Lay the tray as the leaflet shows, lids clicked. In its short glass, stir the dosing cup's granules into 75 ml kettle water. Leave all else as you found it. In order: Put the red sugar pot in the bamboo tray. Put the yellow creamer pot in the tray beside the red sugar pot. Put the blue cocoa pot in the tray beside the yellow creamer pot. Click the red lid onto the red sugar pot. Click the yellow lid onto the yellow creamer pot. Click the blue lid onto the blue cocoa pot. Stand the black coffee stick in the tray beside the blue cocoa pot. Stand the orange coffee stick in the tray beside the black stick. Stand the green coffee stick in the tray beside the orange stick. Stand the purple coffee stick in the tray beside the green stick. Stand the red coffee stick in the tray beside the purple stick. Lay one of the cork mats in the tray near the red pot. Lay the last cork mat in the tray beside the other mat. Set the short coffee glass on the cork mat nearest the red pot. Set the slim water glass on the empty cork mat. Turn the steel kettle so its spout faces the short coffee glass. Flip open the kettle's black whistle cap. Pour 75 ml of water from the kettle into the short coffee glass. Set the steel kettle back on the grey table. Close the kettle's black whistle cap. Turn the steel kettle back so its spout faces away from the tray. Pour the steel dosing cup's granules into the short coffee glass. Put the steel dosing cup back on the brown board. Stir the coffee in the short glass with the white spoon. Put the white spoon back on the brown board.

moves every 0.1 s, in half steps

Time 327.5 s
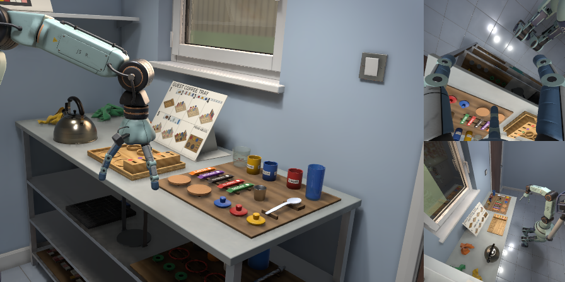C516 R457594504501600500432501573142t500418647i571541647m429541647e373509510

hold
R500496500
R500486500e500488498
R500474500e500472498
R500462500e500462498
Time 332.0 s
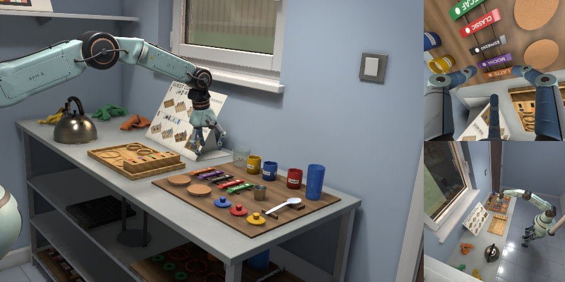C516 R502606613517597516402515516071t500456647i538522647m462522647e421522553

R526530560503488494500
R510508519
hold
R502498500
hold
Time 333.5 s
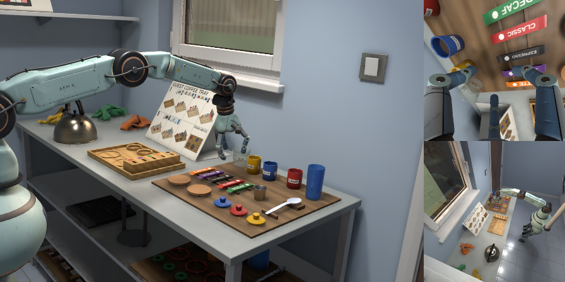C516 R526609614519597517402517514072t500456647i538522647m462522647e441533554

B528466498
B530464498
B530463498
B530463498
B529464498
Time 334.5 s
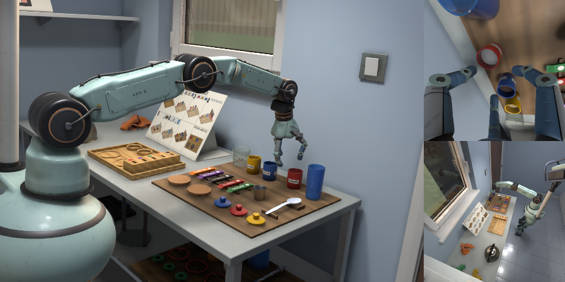C516 R573609604519597517403517516072t500456647i538522647m462522647e489534546

B514483499
B510488499
B506493500
hold
hold
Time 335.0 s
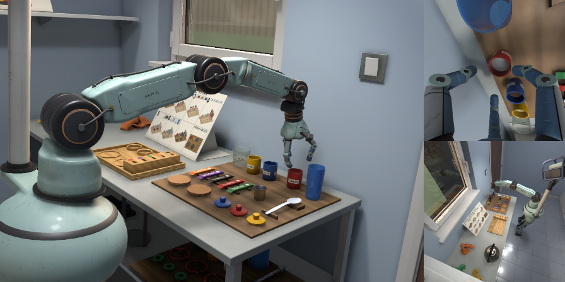C516 R579609603519597517403517516072t500456647i538522647m462522647e496534545

hold
hold
hold
R505532491
R506558483
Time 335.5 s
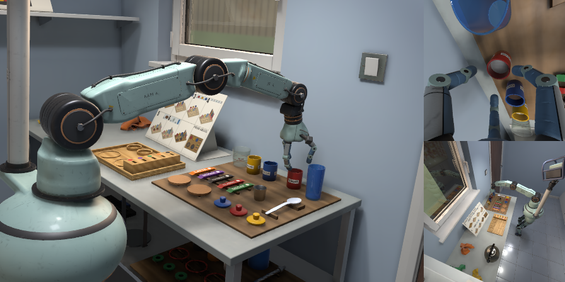C516 R580613602519597517403517516072t500456647i538522647m462522647e496534545

R505558485500502500500
R501540494
R500534498
R500532500
R500520500
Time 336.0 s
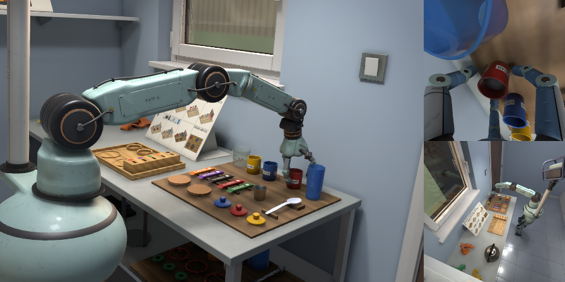C516 R580624601519597517403517516072t500456647i538522647m462522647e498539545

R500506500
hold
hold
Rt500505500i495497500m505497500
hold
Rt500505500
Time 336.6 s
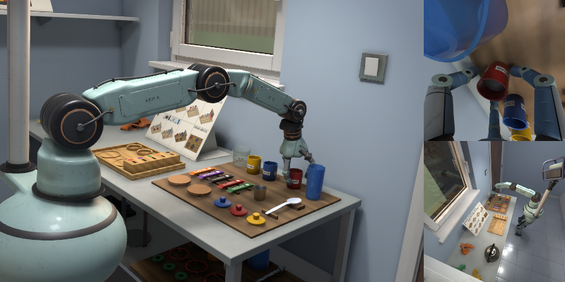C516 R580624601520597517403517517063t500461647i534520647m466520647e498540545

Rt500505500i495497500m505497500
Rt500505500i495497500m505497500
Rt500505500i495497500m505497500
Rt500505500i495497500m505497500
Rt500505500i495497500m505497500
Rt500505500i499500500m501500500
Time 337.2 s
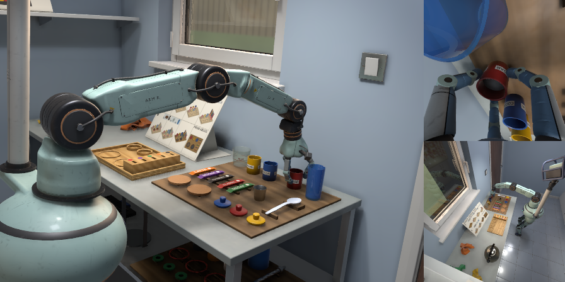C516 R580624601520597517403517517050t500468647i529516647m471516647e498539545

Rt500503499i495498498m505498498
Rt500506497i490495496m510495496
Rt500508497i487492495m514492495
R500490500
R500472500
R500458500i487494496m512494496
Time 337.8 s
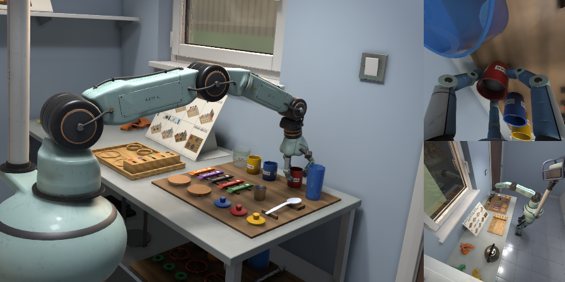C516 R580621601520597517403517517047t500469646i528515647m473515647e498538544

R500454500
R500438500500496500500
R496408502500490500500
R473406515500486500500
R435436534500484502500
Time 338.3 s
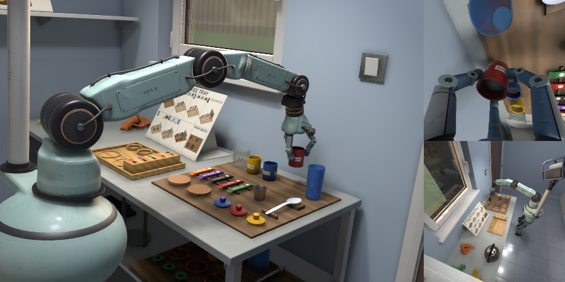C516 R579604601519596518402517512047t500469646i528515647m473515647e495527543

R404466551500484502500
R391486559500484500500
R387496561500484500500
R391500559500486500500
R391500559500486500500
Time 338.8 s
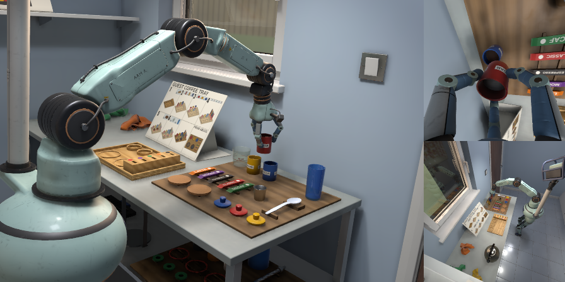C516 R553597616516596521402517497047t500469646i528515647m473515647e480509548

R389500559500486502500
R389500561500486502500
R391500559500484500500
R391498559500484500500
R391498559498486502500
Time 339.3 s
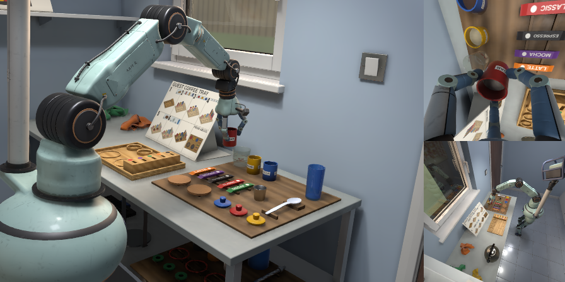C516 R522597632513596523403517484047t500469646i528515647m473515647e466502554

R391500561498486502500
R389500561500486500500
R391500559502486500500
R393502559502484502500
R391506559500484502500
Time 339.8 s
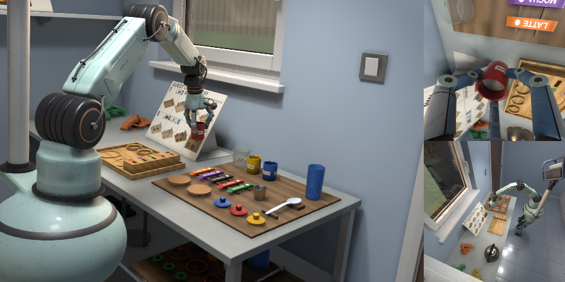C516 R492597649510597524406517471047t500469646i528515647m473515647e453503562

R393510559500486500500
R391516559500486500500
R391522559500484502500
R393526559500484502500
R395528558500486500500
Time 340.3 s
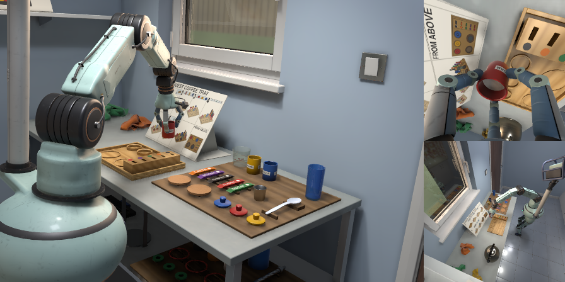C516 R459602667506597525412516456047t500469646i528515647m473515647e440511572

R395530558500486500500
R393532559502486500500
R395532556502486500500
R393532559502484502500
R420524544502488502500
